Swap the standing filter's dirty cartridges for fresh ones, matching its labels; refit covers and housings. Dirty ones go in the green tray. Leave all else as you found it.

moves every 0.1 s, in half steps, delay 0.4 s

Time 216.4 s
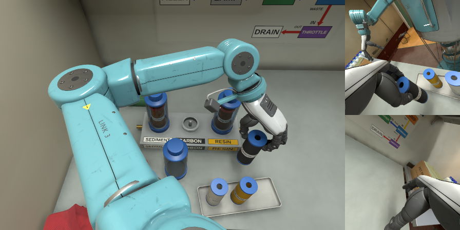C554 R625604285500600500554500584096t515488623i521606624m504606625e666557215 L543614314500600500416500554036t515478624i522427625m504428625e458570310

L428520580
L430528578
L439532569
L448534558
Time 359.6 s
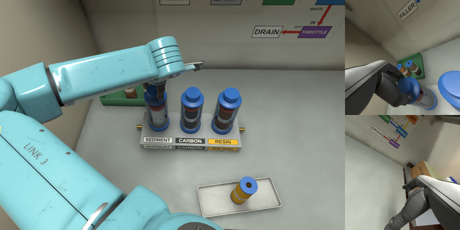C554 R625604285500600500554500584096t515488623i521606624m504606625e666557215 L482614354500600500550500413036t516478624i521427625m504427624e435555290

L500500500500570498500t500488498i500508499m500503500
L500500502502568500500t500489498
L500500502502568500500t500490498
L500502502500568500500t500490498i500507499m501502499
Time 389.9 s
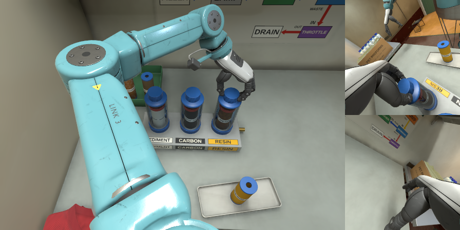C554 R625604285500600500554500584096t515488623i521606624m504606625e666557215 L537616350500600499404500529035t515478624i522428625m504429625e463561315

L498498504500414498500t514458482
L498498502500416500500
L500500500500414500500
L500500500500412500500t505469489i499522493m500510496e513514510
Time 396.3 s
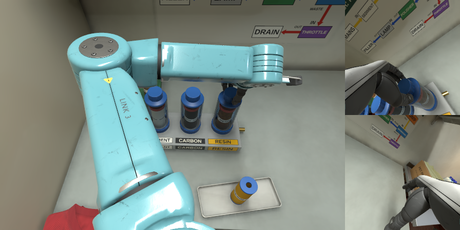C554 R625604285500600500554500584096t515488623i521606624m504606625e666557215 L538615351502600500523500403038t515480624i521427626m504427625e468559317

Lt500502500i500498500m500497500
Lt500504500i500496500m500496500
Lt500504500i500494500m500495500
Li500496499
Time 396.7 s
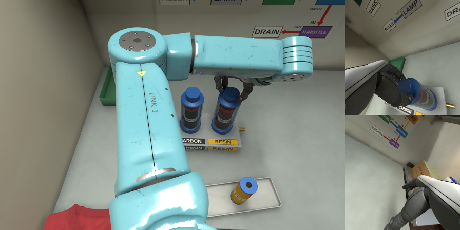C554 R625605285500600500554500584096t515488623i521606624m504606625e666557215 L537615351501600500565500424041t516482625i521426626m504426625e481560321

hold
L500500500500516500500
L500500500500540500500e468488494
L500500502500568500500
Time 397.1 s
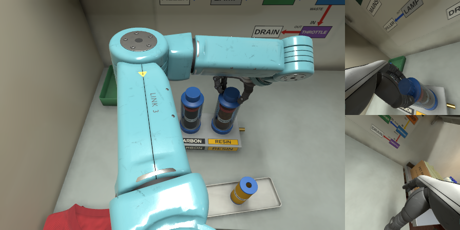C554 R625604285500600500554500584096t515488623i521606624m504606625e666557215 L537615350500600500565500424050t515486625i521421626m504421625e482560321

L500500502500588500500
L500498500500600500500
L500500498500604500500e414494461
L500500500500604498500
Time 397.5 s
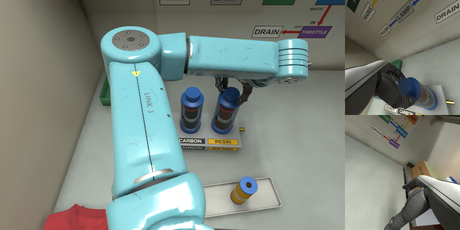C554 R625605285500600500554500584096t515488623i521606624m504606625e666557215 L537615350500600500549500413051t515486625i521420625m504420625e479559320

L500500500498604498500
L498500502500598498500
L500498502500590498500
L500498502500584498500
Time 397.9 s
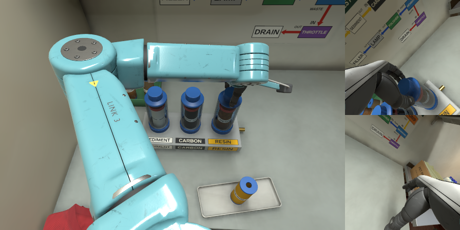C554 R625604285500600500554500584096t515488623i521606624m504606625e666557215 L537615350499600500487500401051t515486625i521420625m504420625e462558314

L500498502500580500500
L500500502500580500500
L500502500500584500500e530502520
L500500500500592500500
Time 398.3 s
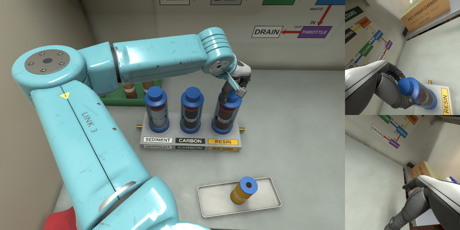C554 R625604285500600500554500584096t515488623i521606624m504606625e666557215 L537615350499600500425499434051t515486625i521420625m504420625e452558308

L502500500500598500500
L502502498500602500500
L502500498500604500500e594504542
L500500500500604500500
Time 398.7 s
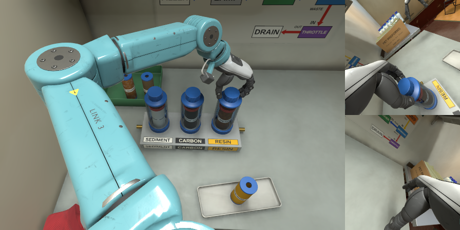C554 R625604285500600500554500584096t515488623i521606624m504606625e666557215 L537615351500600500401499487051t515486625i521420625m504420625e455558310

L500498500502604500500
L500500500502604502500
L500500500502598502500t500494500i500505500m500505500e599494514
L500500500502582502500
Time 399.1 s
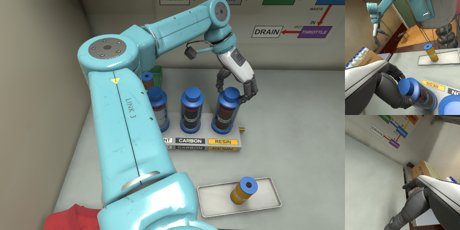C554 R625605285500600500554500584096t515488623i521606624m504606625e666557215 L537615350500600500424500565051t515486625i521420625m504420625e471560318

L500498502502556502500t500494500i500505500m500505500
L500500502502528502500t499500500i500504500m500504500
L500500500500498502500t500497499i500501500m500501500
L498500500500466502500t501485497i499508499m500503499
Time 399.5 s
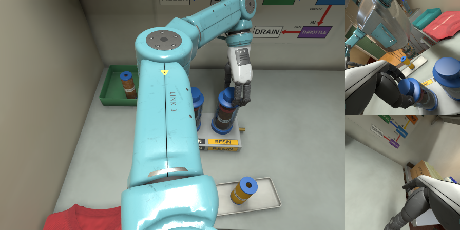C554 R625604285500600500554500584096t515488623i521606624m504606625e666557215 L538615350501600499479501598049t515485625i521421625m504421625e492561322

L498500500502436500500t502473493i499515497m500507498
L498500500502412500500t503469490i499518495m500509497e414498493
L498500500500400500500t503473492i499516496m500507498
L500500500500396498500t504475493i499517496m500508498
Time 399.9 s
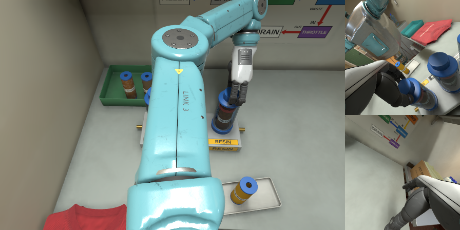C554 R625604285500600500554500584096t515488623i521606624m504606625e666557215 L538615350500600499502501600041t515482625i521426625m504427625e498560323

L500500498500394498500t504478495i500514497m500507498e391494468
L498500500500394498500t503482496i500512498m501506499
L498500500500396498500t502486497i500509498m501504499
L500500500500398498500t502489498i499507499m500503500
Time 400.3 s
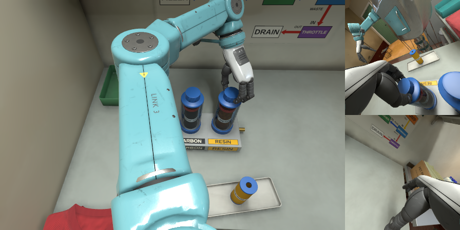C554 R625604285500600500554500584096t515488623i521606624m504606625e666557215 L537615351499600500440499580036t514478624i521427625m504428625e483560321

L500500498498404498500t502492499i499505499m500502500
L500500498500412498500t502491499i499506499
L500500498500418500500i500507499m500503499
L500500498498418500500t502489498
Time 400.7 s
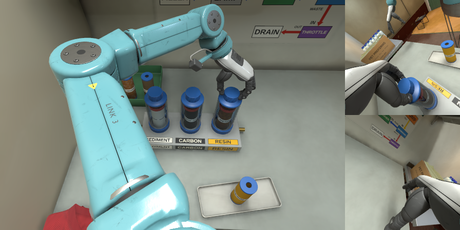C554 R625604285500600500554500584096t515488623i521606624m504606625e666557215 L537615351499600500401499516037t514479624i521427625m504428625e462559314

L500500498498418500500t502490498
L500500500500414500500
L500500500500406500500t503489498i499508499
L502500500500398500500m500504499
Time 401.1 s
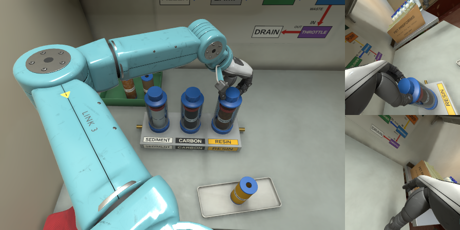C554 R625604285500600500554500584096t515488623i521606624m504606625e666557215 L537614350499600500408500460037t514479624i521426625m504427625e453558308

L502500500500396500500
L500500500500394500500e581498542
L500500500500394502500
L500500500500400504500t501493499i500505499m500502500e593498534
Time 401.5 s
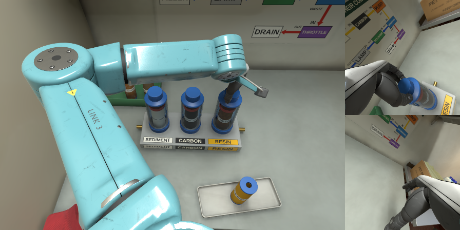C554 R625604285500600500554500584096t515488623i521606624m504606625e666557215 L537614350500600499450499414037t514479624i521426625m504427625e455558309

L500500500500416502500t500498500i500501500m500501500
L500500500500436502500t500501500i500499500m500499500e559492515
L500500500500464502500i500498500m500498500
L500500500500494502500t501501500i500498500m500497500e510486503
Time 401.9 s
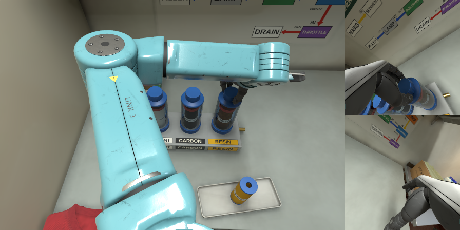C554 R625604285500600500554500584096t515488623i521606624m504606625e666557215 L537614350501600500532500405037t515479624i521427625m504428625e470559318

L498500500500528502500t501502500i500497500m500497500e478488495
L498500500498558502500t501505500i500495500m500495500
L500502500498582500500t500505500i500496500
L500502500500598500500t500503500
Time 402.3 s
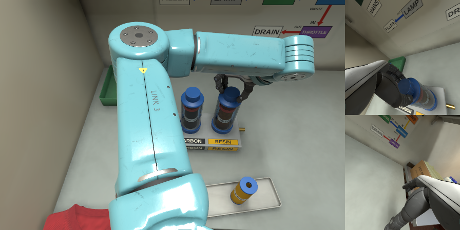C554 R625605285500600500554500584096t515488623i521606624m504606625e666557215 L538614351501600501565500424041t514482624i521425626m504426625e482558321

L500500500500604500500
L498498500500604500500
L498498500500604498500
L500500500500602498500
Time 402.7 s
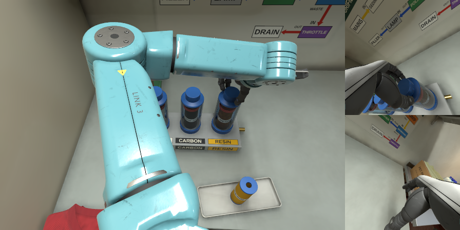C554 R625604285500600500554500584096t515488623i521606624m504606625e666557215 L538615351500600500524500403050t515486624i521420626m503421625e473556319

L500500500500592498500
L500500500498586500500
L500498502498582500500
L500498504500580498500e509494507
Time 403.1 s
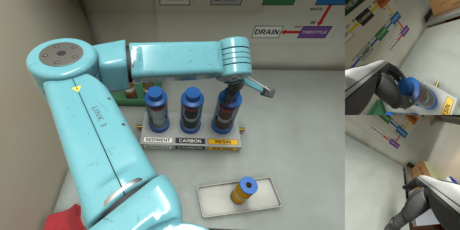C554 R625604285500600500554500584096t515488623i521606624m504606625e666557215 L537614350499600500450500414051t515486624i521420626m503421625e456557311

L500500502500582498500
L502500500500588500500
L502500498500596500500
L502500498500602500500
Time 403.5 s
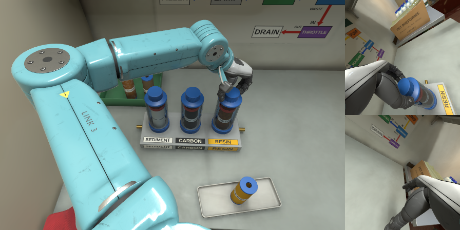C554 R625604285500600500554500584096t515488623i521606624m504606625e666557215 L537614350499600499412499453051t515486624i521420626m503421625e452557308

L500500498500604500500
L500500500500604500500e596504536
L500500500500604500500
L502500500502604500500e606494523
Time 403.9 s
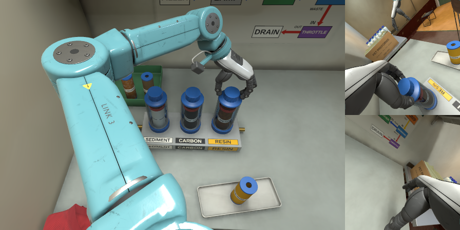C554 R625604285500600500554500584096t515488623i521606624m504606625e666557215 L537614351500600499403500525051t515486624i521420626m503421625e460558313

L500502500502602502500t500496500i500503500m501503500
L500500500502588502500t500494500i500505500m501505500
L500500500502568502500i500505500m500505500
L498500502502538502500t500495500i500505500m500505500
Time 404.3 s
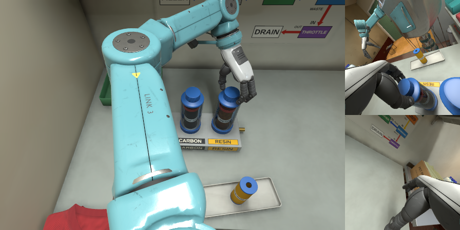C554 R625604285500600500554500584096t515488623i521606624m504606625e666557215 L537614351501600499439501579051t515486624i521420626m503421625e479560321

L498500500502514502500i500503500m500501500
Lt501486497i500509498m500503499
Lt502476494i500514497m500506498
L500500500500496500500t502478494m500505498
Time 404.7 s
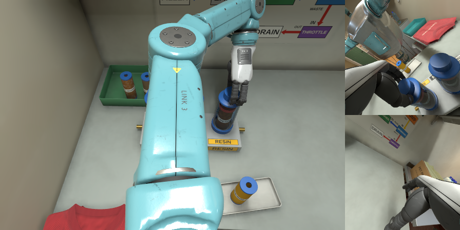C554 R625604285500600500554500584096t515488623i521606624m504606625e666557215 L538614350501600499502501600041t515482625i521425626m504425625e497559323

L500500500500474500500t502479495i499514497m500507499e482494500
L500500500500448500500t502482496i499513497m500506499
L500500500500424500500t502484497i499511498m500505499
L500500500500406500500t502486497i499509498m500503499
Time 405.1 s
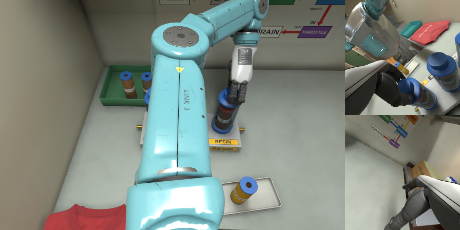C554 R625604285500600500554500584096t515488623i521606624m504606625e666557215 L537614351500600500504500600036t515479624i521427625m504428625e498559323

L498500500500398500500t502488498i500508499e394496481
L498500500500396498500t502490499i500507499m500502500
L500500500500396498500t502491499i500506499
L500500500500396500500t502492499
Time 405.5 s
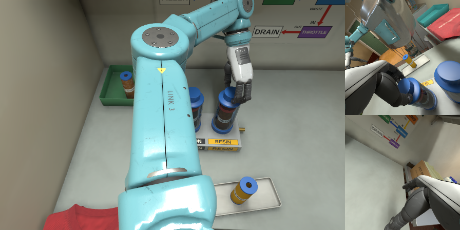C554 R625604285500600500554500584096t515488623i521606624m504606625e666557215 L537614351499600500462500593036t515479624i521427625m504429625e490559322

L498500500500400500500t502493499i499505499m501502499e420486460
L498500500500404498500t502495499i499504499m501501499
L500500500500410498500
L500500500500416500500t502494499m500502500
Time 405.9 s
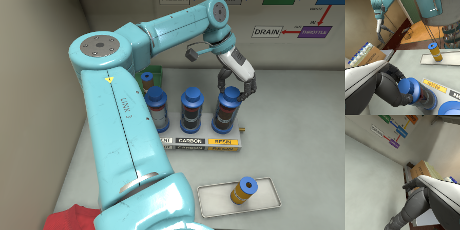C554 R625604285500600500554500584096t515488623i521606624m504606625e666557215 L537614350499600500409499541037t514479624i522427625m504428625e468558317

L500500500500420500500t502491499i499507499m500503500
L498500500500420500500t503486497i499510498m500505499
L500500500502420500500
L500500500502414502500t503488498
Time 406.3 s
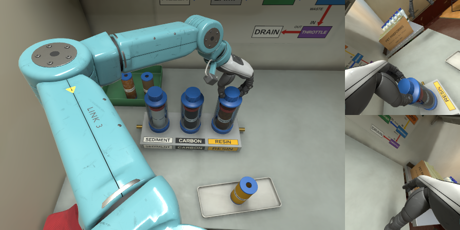C554 R625604285500600500554500584096t515488623i521606624m504606625e666557215 L537614350500600499404500474038t514480624i521426625m504427625e455556310

L500500500502404502500t503489498i500509499m500504499
L500500502502398500500t503490499i500508499
L500500502502396500500
L500500502500394502500t502491499m500503499e589496543
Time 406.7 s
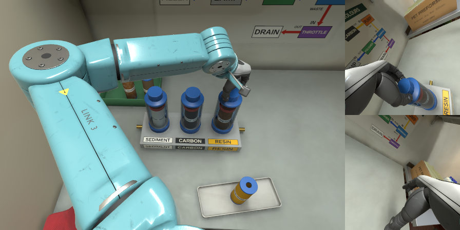C554 R625604285500600500554500584096t515488623i521606624m504606625e666557215 L537614350500600499434500424036t514478624i521426625m504428625e452556308

L500500502500394502500t502493499i499506499
L500500500501406504500t501496500i500503500m500501500e589494529
L500500500501422504500t500499500i500499500m500499500
L500500500500448502500t500501500i500499500m500499500
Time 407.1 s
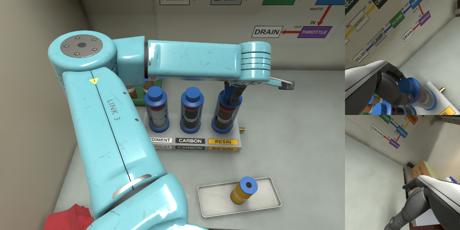C554 R625604285500600500554500584096t515488623i521606624m504606625e666557215 L537614350502600500503500400037t515479625i521426626m504428625e463556314

L500500500500476502500t500501500i500498500m500498500
L498500502500510502500t501502500i500498500m500498500
L500500502500542500500t501503500i500497500m500497500
L498500500500570500500t501507500i500496500m500495500
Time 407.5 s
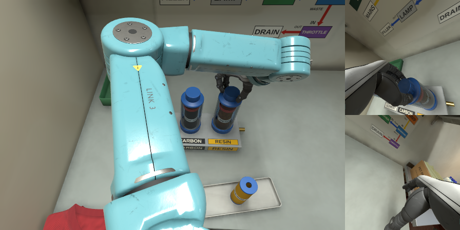C554 R625604285500600500554500584096t515488623i521606624m504606625e666556215 L537614350501600500557500418038t515480625i521426626m504427625e480555321

L498500500500590500500t500505500e424492476
L500500500500600500500
L500498500500602500500
L500498500500604500500t500500499
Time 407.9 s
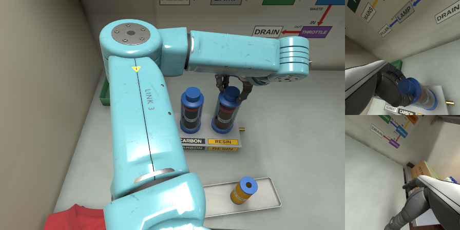C554 R625604285500600500554500584096t515488623i521606624m504606625e666557215 L538614351501600500549499413044t515483625i521423626m504424625e479556320

L498500500500604498500e433500459
L500500500500598498500
L500498502500590498500
L500500502500584500500
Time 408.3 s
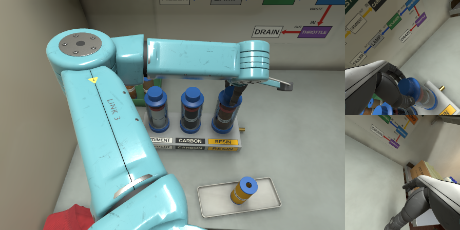C554 R625604285500600500554500584096t515488623i521606624m504606625e666557215 L537614350499600499478499402051t515487625i521420626m504420625e462556314

L500500504500580500500
L500500502500580498500
L500500500500584498500
L500500500500590500500
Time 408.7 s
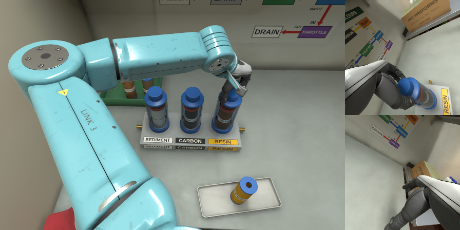C554 R625604285500600500554500584096t515488623i521606624m504606625e666557215 L537614350500600500420499440051t515487624i521420626m504420625e452556308

L502500500500596500500e562504536
L502500498500600500500
L502498498500602500500
L500500500500604500500
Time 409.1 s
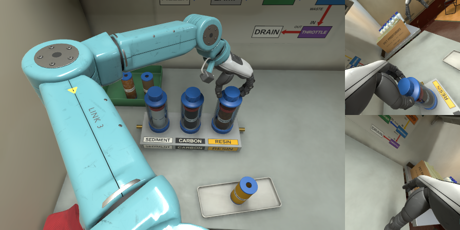C554 R625604285500600500554500584096t515488623i521606624m504606625e666557215 L537614351500600500400500495051t515487624i521420626m504420625e455557310

L500502500502604500500e605500531
L502500500502604502500
L500498500502598502500t500495501i500505500m500505500
L500500500502582502500
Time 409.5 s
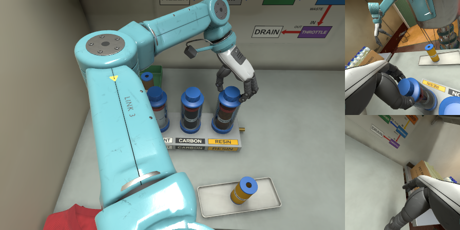C554 R625604285500600500554500584096t515488623i521606624m504606625e666557215 L537614350500600499423501564051t515487624i521420626m504420625e470559318

L498502500502560502500t500495500i500506500m500505500
L498500502502532502500t500495500i500504500m500504500
L500500502502502502500t500497499i500503499m500501499
L500500500500468502500t500488498i499509498m500503499e476494497
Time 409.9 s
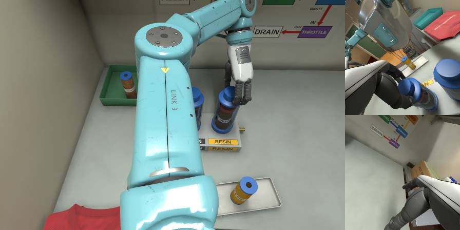C554 R625604285500600500554500584096t515488623i521606624m504606625e666557215 L538614350501600499477501597049t515486624i521421626m504421625e492559322

L500500500500438500500t501478494i499516496m500506498
L500500500500414500500t503475493i499517496m500507498
L500500500500402500500t503476494m500507498
L500498500500398498500t503485497i499512497m501504499e394494479
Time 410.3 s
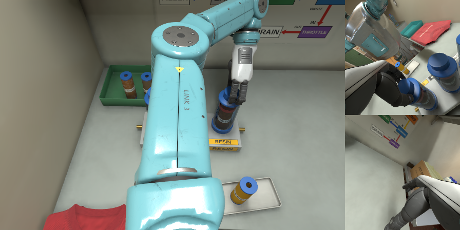C554 R625604285500600500554500584096t515488623i521606624m504606625e666557215 L538614350500600500500500600039t516481624i522426625m504427625e498559323

L500498500500396498500i499511498
L500500500500396500500t503486497
L498500500500398500500i499510498
L498498500500400498500t502488498i500509498m500503500
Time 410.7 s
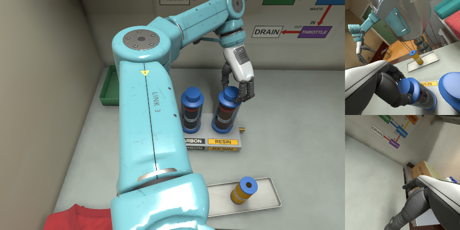C554 R625604285500600500554500584096t515488623i521606624m504606625e666557215 L537614350499600500441500581036t514479624i521427625m504429624e483559321

L498498500500406498500t502489499e442484467
L500500500500412500500t502490499i500508499
L500500500500418500500i499508499
L498500500500420500500t503492498i499507499m500502499
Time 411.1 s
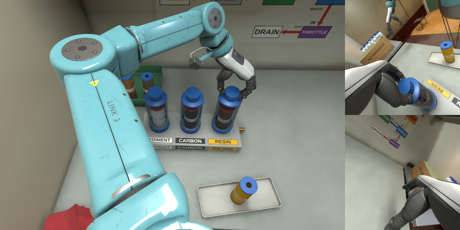C554 R625604285500600500554500584096t515488623i521606624m504606625e666557215 L537614350499600500402499518036t515479624i521427625m504428625e463558314

L498500500500420500500t503493499i499506499
L500500500502418500500t503496499i499505499
L500500500502410502500t503494499i499507498
L500500500500402502500t503492499i499509499
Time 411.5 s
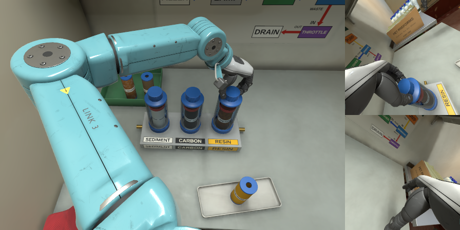C554 R625604285500600500554500584096t515488623i521606624m504606625e666557215 L537614350500600499410500456037t514479624i522427626m504428625e453555308

L500500500500396502500t503489498i500510498m500504499
L500500500502396502500t503486498i500512498m500505499
L500500500502396502500t503487498
L500500500500396502500t502490498i499509498m500503499e594496536
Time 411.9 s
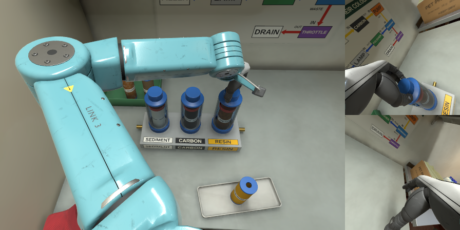C554 R625604285500600500554500584096t515488623i521606624m504606625e666557215 L537614350501600499453500412037t515479624i521426625m504427625e454555309

L500500500500410502500t501496500i499503500m500501500
L500498500501430504500t500501500i500499500m500499500
L500500500500458504500t500501500i500499500m500498500
L500500500t500502500i500498500m500498500
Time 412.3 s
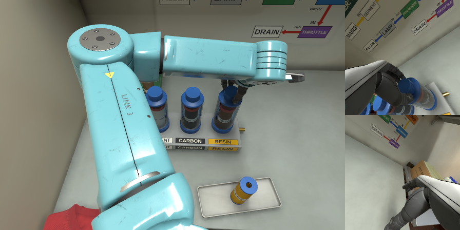C554 R625604285500600500554500584096t515488623i521606624m504606625e666557215 L537614350502600500527499404036t515479624i522427626m504428625e469556317

L498500500500496502500t500502500i500498500m500497500
Lt500505500i500495500m500495500
hold
Lm500497500
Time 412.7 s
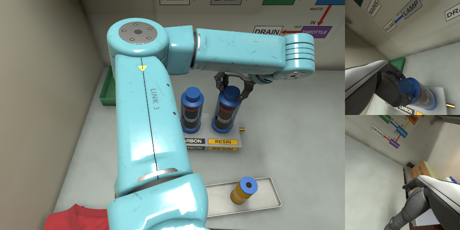C554 R625604285500600500554500584096t515488623i521606624m504606625e666557215 L538613350501600500564500424040t515481624i522425626m504426625e482556321

hold
L500500500500518500500
L500500500500544500500
L500500500500570500500e439490484
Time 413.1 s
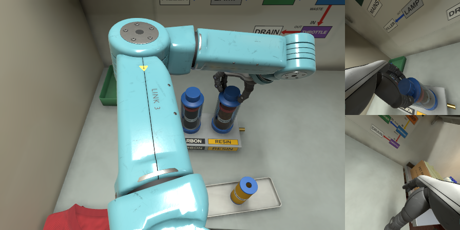C554 R625604285500600500554500584096t515488623i521606624m504606625e666557215 L537613350500600500565500424049t515485625i522421626m504422625e483556321

L498500500500590500500
L500498500500600498500
L500498500500604498500
L500500500500604500500e421502458
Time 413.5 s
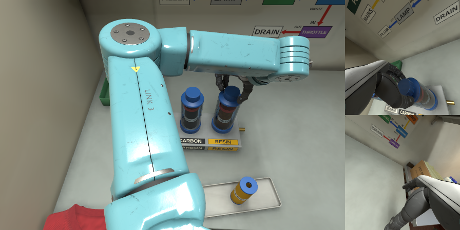C554 R625604285500600500554500584096t515488623i521606624m504606625e666557215 L537613351500600500547500412050t515486624i522420626m504421625e479556320

L500500500500604500500
L500498502500596498500
L498500502498588498500
L500500502498584500500
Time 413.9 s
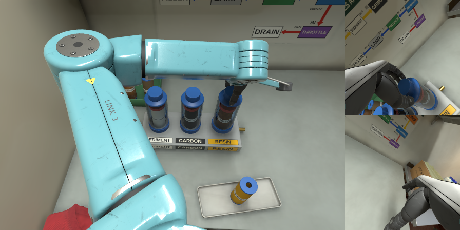C554 R625604285500600500554500584096t515488623i521606624m504606625e666557215 L537613350500600500476500403050t515486624i522420626m504421625e462556314

L500498502500582498500
L500500502500580498500
L500500500500584500500e532500522
L502500500500590500500
